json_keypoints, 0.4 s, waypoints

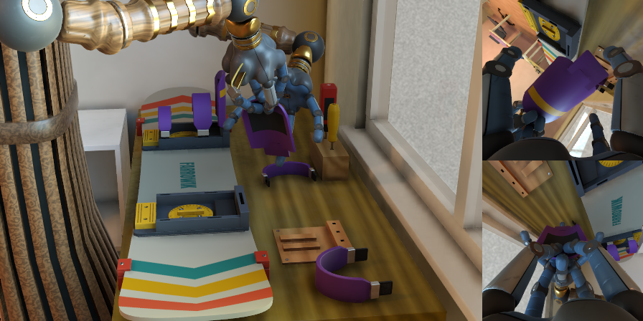R 425 -141 291, 25 43 -87, -33 88 34, 8, tips 0 -13 179, 16 0 177, -1 14 180, -15 1 179. L 447 -105 215, -43 -76 -49, 25 43 -87, 195, tips 0 109 179, 109 0 179, 0 -110 179, -109 0 179. Base. Camera 233 -1559 743, 9 92 -38, 99 -10 -1
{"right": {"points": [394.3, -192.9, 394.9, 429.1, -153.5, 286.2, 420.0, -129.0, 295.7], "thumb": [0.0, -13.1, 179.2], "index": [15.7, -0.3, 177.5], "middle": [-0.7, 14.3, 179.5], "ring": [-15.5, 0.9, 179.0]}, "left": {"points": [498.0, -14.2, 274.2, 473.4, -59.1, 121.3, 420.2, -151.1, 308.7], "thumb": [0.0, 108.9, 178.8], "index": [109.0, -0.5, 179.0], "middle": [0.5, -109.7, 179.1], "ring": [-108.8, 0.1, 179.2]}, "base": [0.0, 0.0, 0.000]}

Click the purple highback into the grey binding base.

{"right": {"points": [393.7, -194.4, 394.6, 427.2, -151.5, 287.2, 420.6, -133.9, 294.1], "thumb": [-1.0, -5.0, 174.0], "index": [10.6, 4.7, 174.6], "middle": [-1.3, -0.7, 170.7], "ring": [-1.5, -2.9, 171.0]}, "left": {"points": [498.6, -13.7, 274.9, 474.2, -58.6, 122.0, 420.8, -150.6, 309.3], "thumb": [0.0, 108.9, 179.5], "index": [108.9, -0.5, 179.1], "middle": [0.5, -109.6, 179.1], "ring": [-108.5, 0.0, 179.3]}, "base": [0.0, 0.2, 0.000]}
